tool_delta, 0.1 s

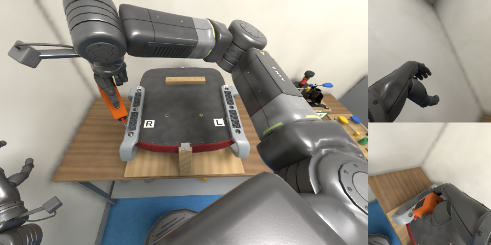R -197 270 314, -4 100 -4, -49 2 87, 36, tips 16 21 124, 24 71 125, 7 72 125, -10 43 56, -22 41 51. L -463 360 185, -39 29 87, 35 93 -15, 60, tips 15 -9 124, 21 -84 125, 4 -84 125, -13 -85 121, -28 -87 109. Base. Head -29 50. Camera 712, 0 77 64, 100 0 0

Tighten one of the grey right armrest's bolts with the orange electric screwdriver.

R498500497500500500485t503533489i498484495m498484494r500500500l500500500 L500500500500500500499t501499500i500500500m500499499 B500500500 E500500
